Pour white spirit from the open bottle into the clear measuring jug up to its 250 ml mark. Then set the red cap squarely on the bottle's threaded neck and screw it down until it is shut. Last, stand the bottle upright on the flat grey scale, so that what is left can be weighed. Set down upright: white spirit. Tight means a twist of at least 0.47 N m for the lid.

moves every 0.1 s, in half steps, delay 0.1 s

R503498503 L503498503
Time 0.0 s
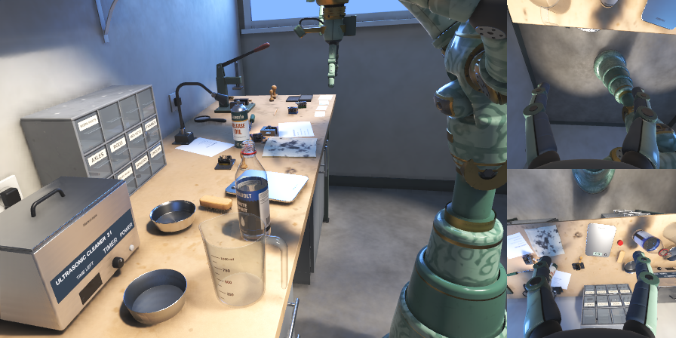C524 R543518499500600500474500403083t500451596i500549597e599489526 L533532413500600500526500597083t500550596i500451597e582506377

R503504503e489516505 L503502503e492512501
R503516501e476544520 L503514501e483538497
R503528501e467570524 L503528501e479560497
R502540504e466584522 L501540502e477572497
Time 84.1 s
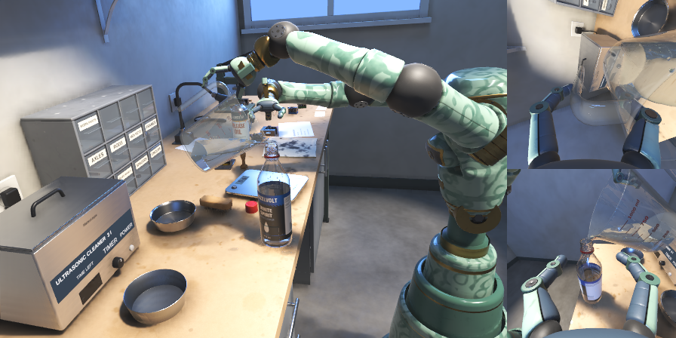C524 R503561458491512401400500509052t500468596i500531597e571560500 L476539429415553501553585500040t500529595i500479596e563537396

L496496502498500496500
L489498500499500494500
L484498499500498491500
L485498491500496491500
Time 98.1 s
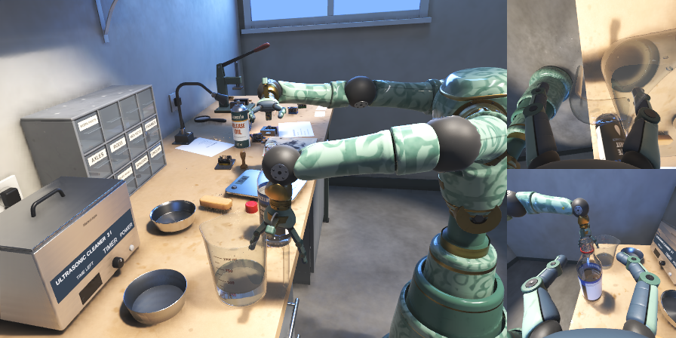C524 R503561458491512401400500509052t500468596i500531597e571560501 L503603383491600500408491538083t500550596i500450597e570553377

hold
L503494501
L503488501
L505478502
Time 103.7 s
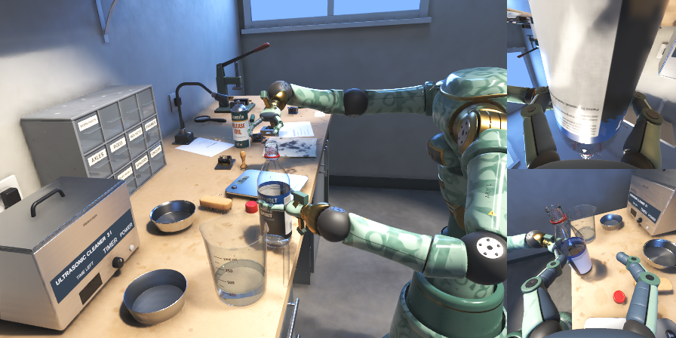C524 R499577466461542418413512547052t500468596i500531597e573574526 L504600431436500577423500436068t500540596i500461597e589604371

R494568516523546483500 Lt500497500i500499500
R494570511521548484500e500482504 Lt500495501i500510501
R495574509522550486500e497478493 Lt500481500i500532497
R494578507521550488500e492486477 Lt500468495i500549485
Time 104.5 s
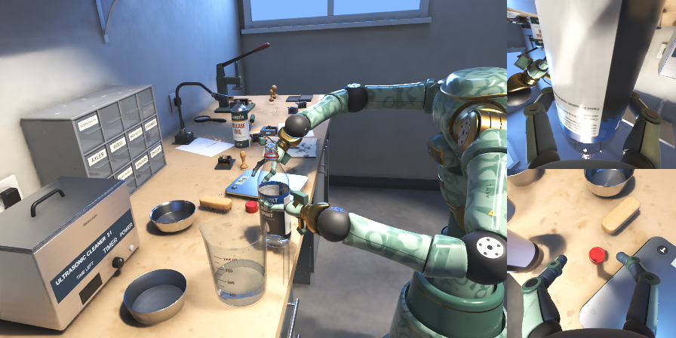C524 R495609470433569473465503594052t500468596i500531597e572572521 L504600431436500577423500436057t500534597i500466597e589602371

R503526501504516498500 L506462499t500467491i500548478
R503512501502508499500 L511462495
L513468490
L513480490
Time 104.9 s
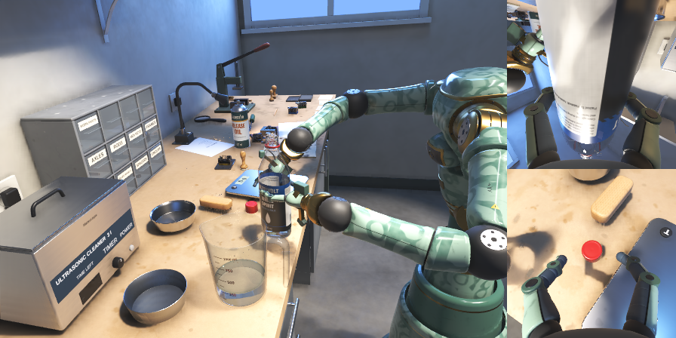C524 R495615470431571483476500597052t500468596i500531597e571573519 L505593430436500577423500436055t500533596i500467597e589597367

L512488492
hold
hold
hold
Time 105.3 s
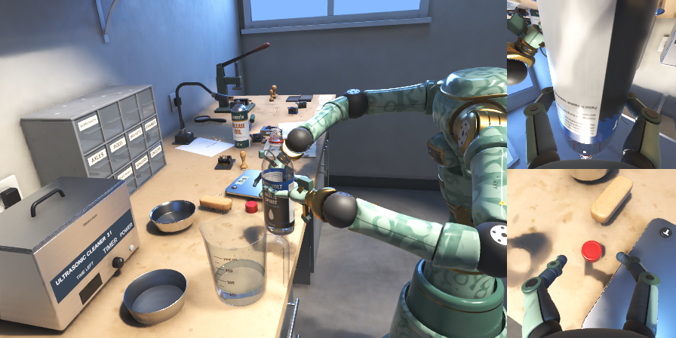C524 R495615470431571483476500597052t500468596i500531597e571573519 L506591429436500577423500436055t500533596i500467597e590596367

hold
hold
L502496499
hold
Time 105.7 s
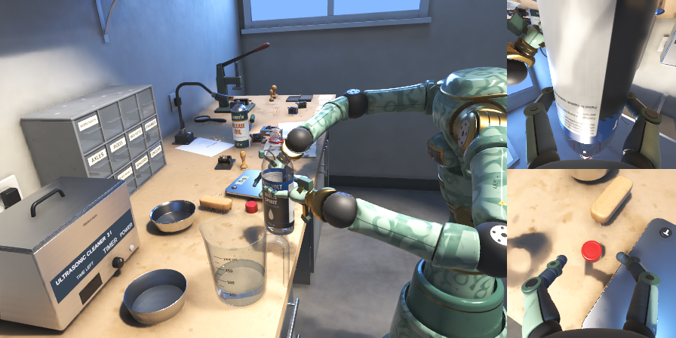C524 R495615470431571483476500597052t500468596i500531597e571573519 L506591429436500577423500436055t500533596i500467597e590596367

hold
L504498500
hold
R503500501t500501500i500498500
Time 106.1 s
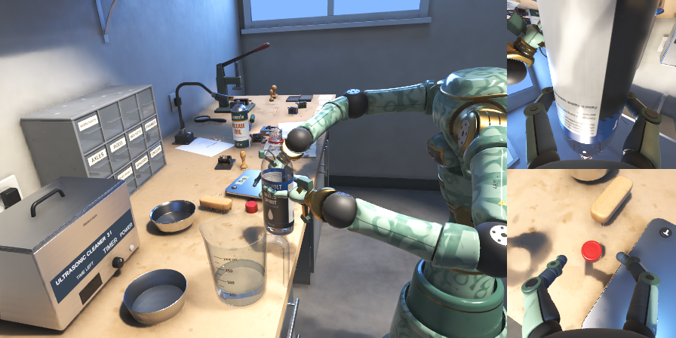C524 R495615470431571483476500597052t500468596i500531597e571573519 L506591428436500577423500436055t500533596i500467597e590596367

R500506500t500506500i500491500
R495514498t500501500i500499500
R485526496t500505500i500493500
R480536494t500499500i500502500
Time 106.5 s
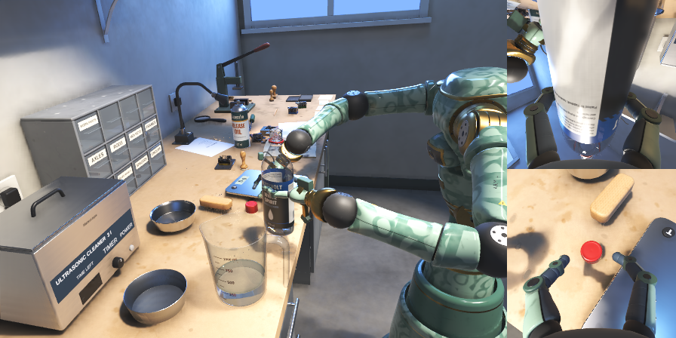C524 R493617469431571483476500597045t500471596i500527597e571576516 L506591428436500577423500436055t500533596i500467597e590596367

R485538496
R493532499
R498522501
R503512501
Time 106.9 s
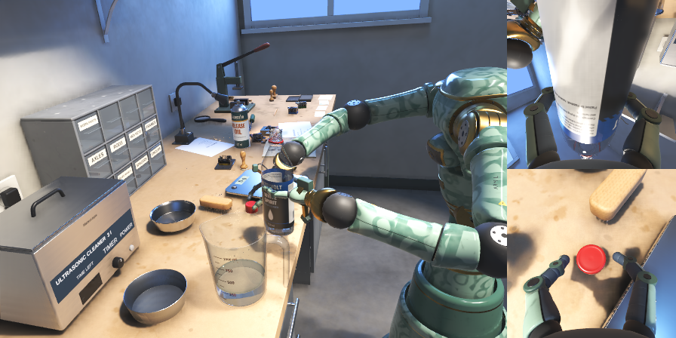C524 R489625468432571483476500597046t500471596i500528597e571581510 L506591428436500577423500436055t500533596i500467597e590596367

R505504502
hold
hold
Rt500506500i500494500
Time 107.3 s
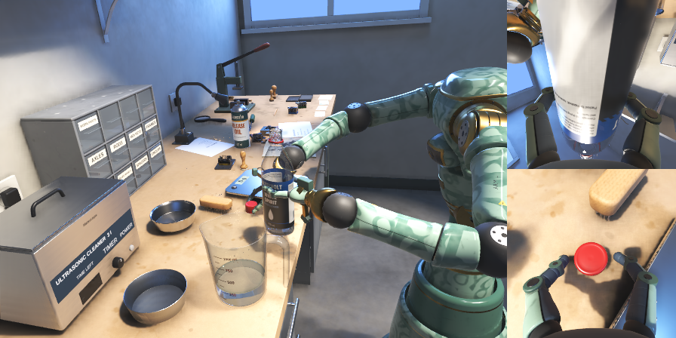C524 R489626468431571483476500597046t500471596i500528597e571582510 L506591428436500577423500436055t500533596i500467597e590596367

Rt500503500i500496500
Rt500507500i500489499
Ri500495500
Rt500505500i500495500
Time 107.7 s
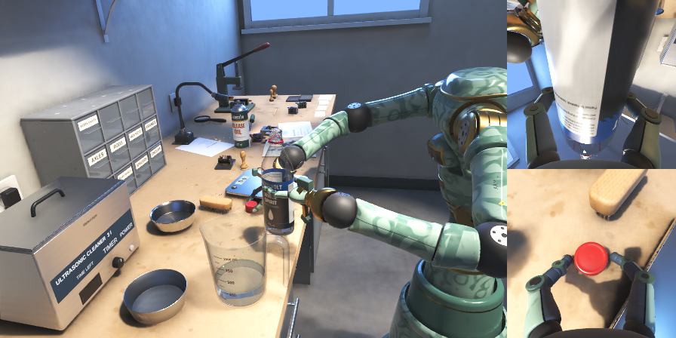C524 R489626468431571483476500597034t500476596i500521596e571582510 L506591428436500577423500436055t500533596i500467597e590596367

Rt500501500i500499500
Rt500505499i500491498
Rt500509498i500485496
Rt500511497i500482494
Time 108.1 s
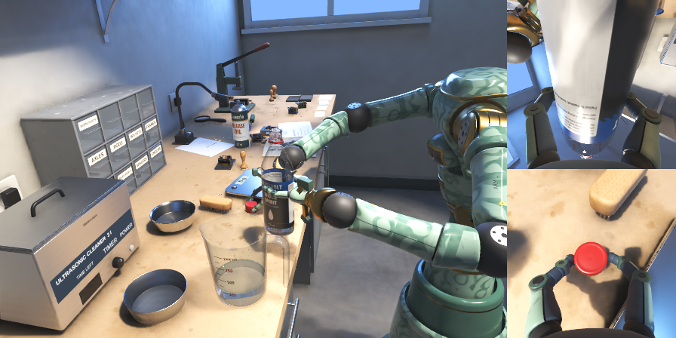C524 R489626468431571483476500597031t500478596i500520597e571582510 L506591428436500577423500436055t500533596i500467597e590596367

Rt500511497i500484495
Rt500513497i500484495
R504490500
R505480502
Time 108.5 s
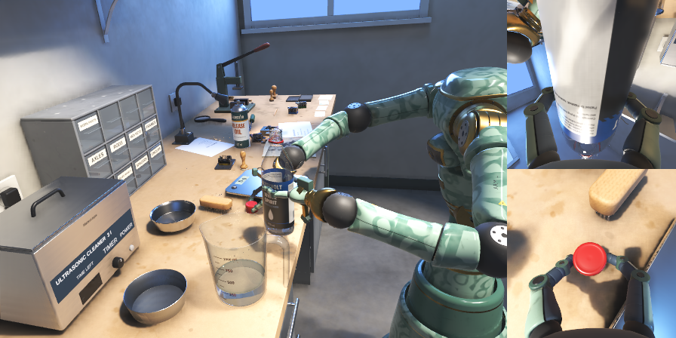C524 R489626468431571483476500597029t500479596i500519596e571581510 L506591428436500577423500436055t500533596i500467597e590596367

R508462503
R508446503e497466512
R511430504e495456513
R515416504e500452520
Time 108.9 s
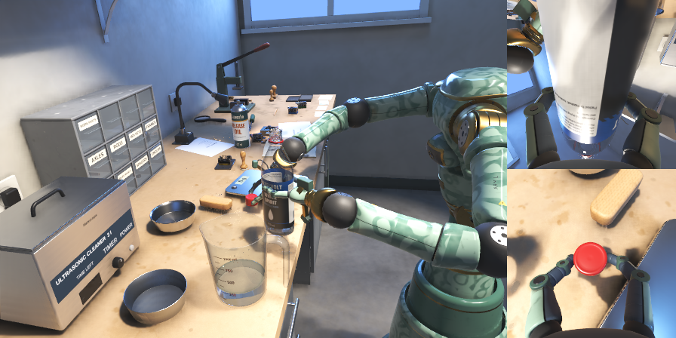C524 R490619468431571483476500597029t500479596i500519596e570577512 L506591428436500577423500436055t500533596i500467597e590596367

R519404507e504446523 L506496508
R521398508 L510498517500502500500
R523396507 L517498532500504500500
R524398509 L522498545500506500500
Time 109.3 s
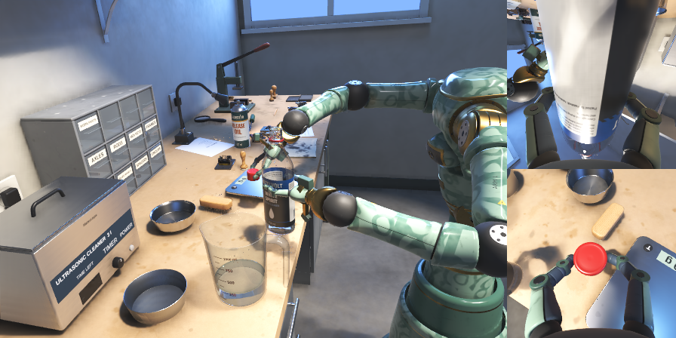C524 R493597469431571483476500597029t500479596i500519596e572562519 L507591431437500577423500437055t500533596i500467597e589595367

R525398511 L529496559500508500500
R526398510 L535496572500510500500
R529398511e516446506 L538498584500512500500
R533400509e517446503 L539498590500514500500
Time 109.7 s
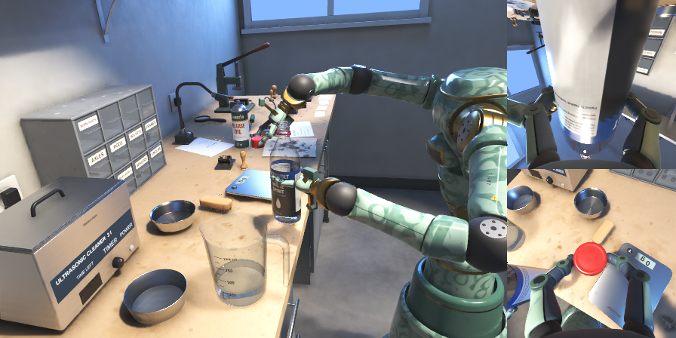C524 R498577471431571483476500597029t500479596i500519596e574555521 L512591443441500581419501441055t500533596i500467597e586593367

R539404513e519452507 L541496589500514500500
R548410518e523456516 L539498586500512500500
R560430521 L536500578498512501500
R568454524 L533498573498510501500
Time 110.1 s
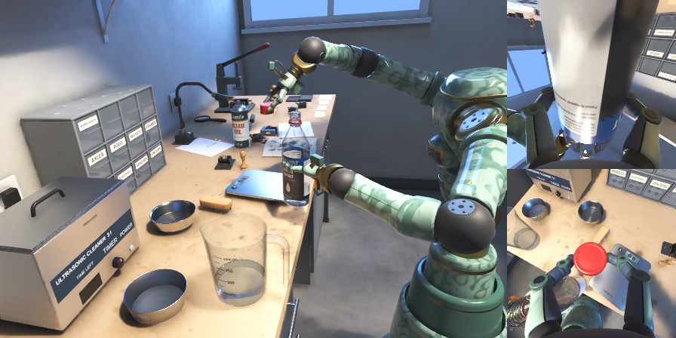C524 R507555474431571483476500597029t500479596i500519596e580541527 L521591464450499587413501450055t500533596i500467597e573584373

R565482523 L528498562498508501500
R555500519 L524498553500508500500
R540506515 L519498542500508500500
R526504510 L517496532
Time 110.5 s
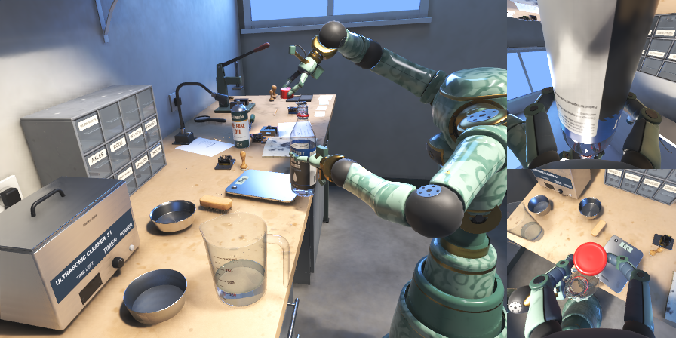C524 R520552478431571483476500597029t500479596i500519596e585540535 L527591476456500590410500456055t500533596i500467597e566583379

R515502504 L513496523500502500500
L509498516500502500500
hold
R503498501
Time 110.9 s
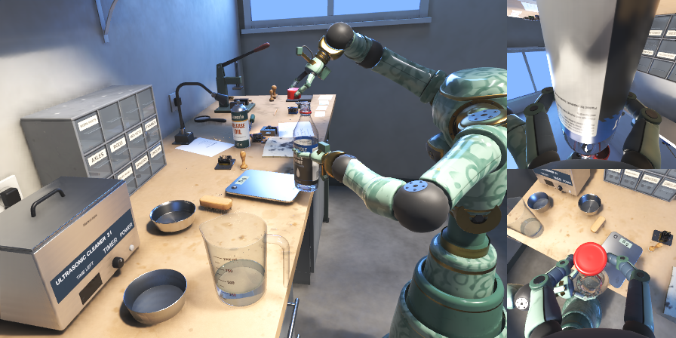C524 R522552479431571483476500597029t500479596i500519596e586540536 L529591480458500591409500458055t500533596i500467597e564583381

hold
hold
R511500500511500506500
R521500497523500512500
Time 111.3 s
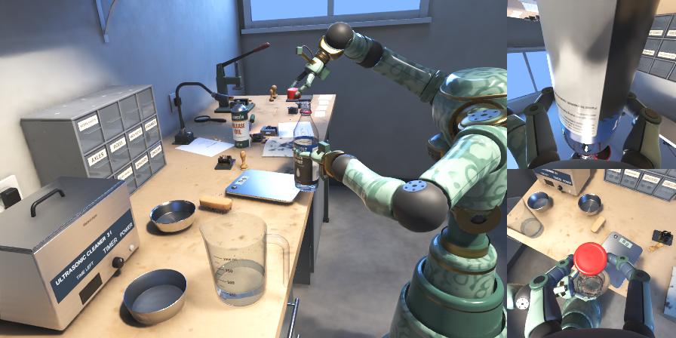C524 R522552479431571483476499597029t500479596i500519596e586539536 L529591480458500591409500458055t500533596i500467597e564583381

R533502496528500514500
R538504496528500514500e513476494
R533506496528500514500 L503498503
R527508497525500513500
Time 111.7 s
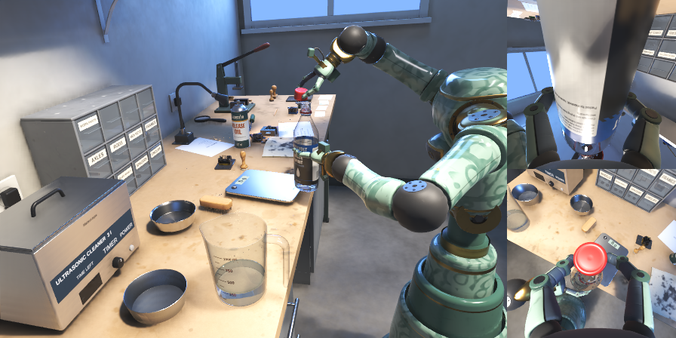C524 R528553478424565498477476594029t500479596i500519596e588534535 L529591480458500591409500458055t500533596i500467597e564583381

R517512499518500510500
R507512501509500505500
R501508506
R498504510
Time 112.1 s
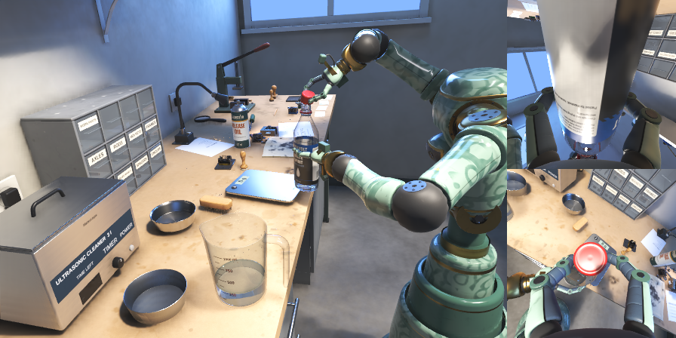C524 R531556478421561505478464591029t500479596i500519596e588534534 L529591481458500591409500458055t500533596i500467597e564583381

R499500512497500499500
R499500512491500495500
R498500510481500491500
R500502509472500486500
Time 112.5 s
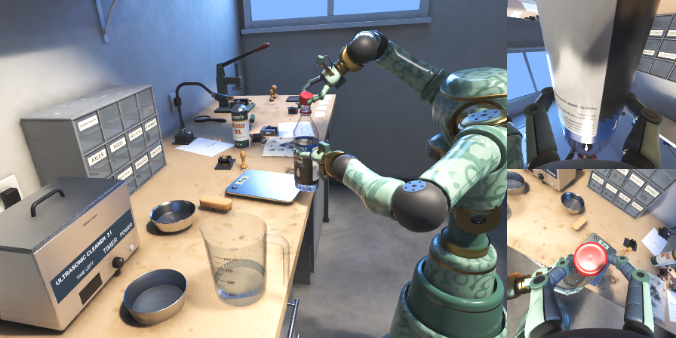C524 R530556480423563502478469593029t500479596i500519596e589536537 L529591481458500591409500458055t500533596i500467597e564583381

R500504509467500484500
R501508506467500486500
R502512504478500490500
R503512501489500494500
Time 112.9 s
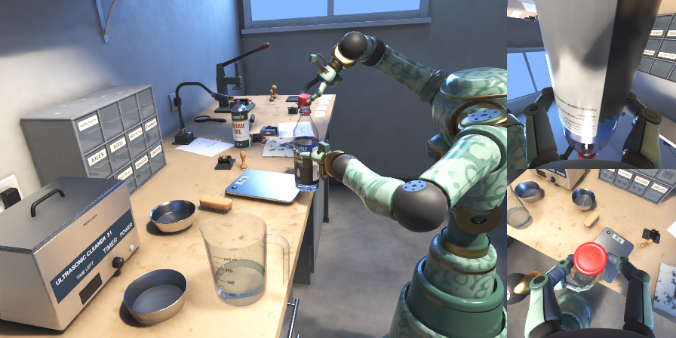C524 R529558481429569487476494597029t500479596i500519596e588541541 L529591481458500591409500458055t500533596i500467597e564583381

R505510498494500496500
R505508498
hold
hold
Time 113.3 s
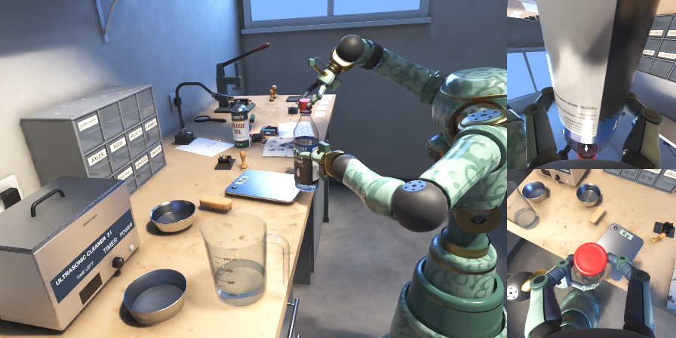C524 R529560480431571484476498597029t500479596i500519596e588542542 L529591481458500591409500458055t500533596i500467597e564583381

L503496501
hold
hold
hold
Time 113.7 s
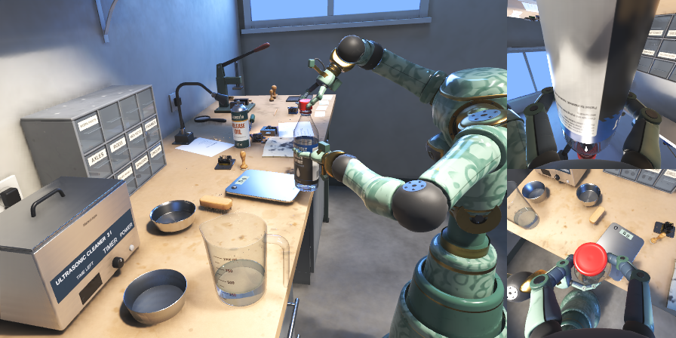C524 R529560480431571484476498597029t500479596i500519596e588542542 L529591481458500591409500458055t500533596i500467597e564583381

R503500501
hold
R503502501
hold
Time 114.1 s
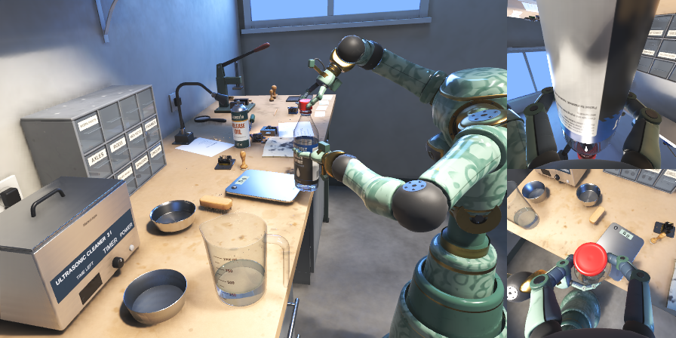C524 R529560480431571484476498597029t500479596i500519596e588542542 L529591481458500591409500458055t500533596i500467597e564583381

R503500501
hold
Rt500506499i500491498
R503500501502500499500t500501500i500499500
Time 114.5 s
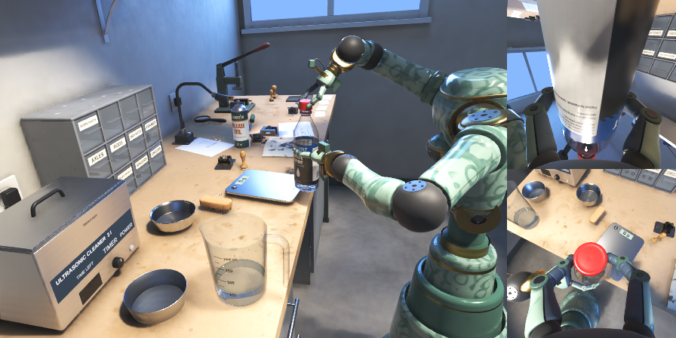C524 R529561480431570484476498597029t500479596i500519596e588542542 L529591481458500591409500458055t500533596i500467597e564583381

R503500501506498493500t500498500i500502500
R502498499509494487500t500496500i500504500
R500498500520482480500t500492500i500509500
R500496500534464474500
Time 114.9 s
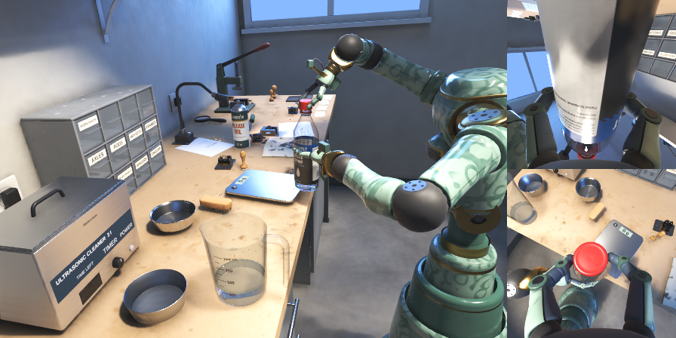C524 R529561480437576486472494596035t500476597i500522597e587541539 L529591481458500591409500458055t500533596i500467597e564583381

R500496500546444470500t500497500
R500496500550428471500i500502500e482488455
R500496500549416473500
R502496499544410476500
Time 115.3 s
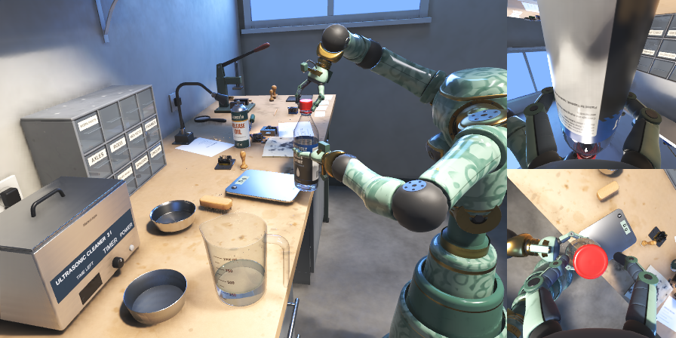C524 R529561480458590491437478574047t500471597i500529597e584539533 L529591481458500591409500458055t500533596i500467597e564582381

R503498501538406476500
R501498502532404479500
R501498502527402481500
R503498501521400484500
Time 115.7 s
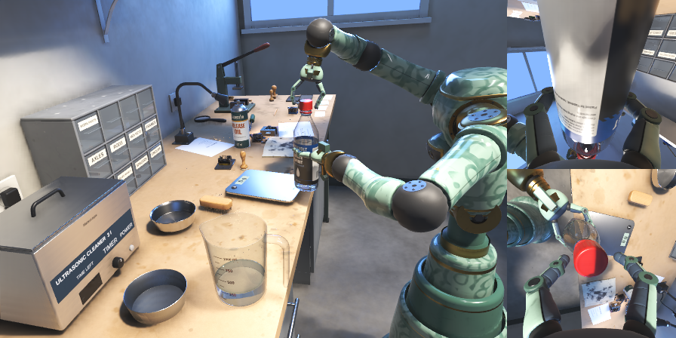C524 R529560480482598497402482500046t500471597i500529597e579540522 L529591480458500591409500458055t500533596i500467597e564582381

R503498501518400485500e491502467
R503498501513398485500e497492469
R503498501510398489500
R503500501508398490500e500496476
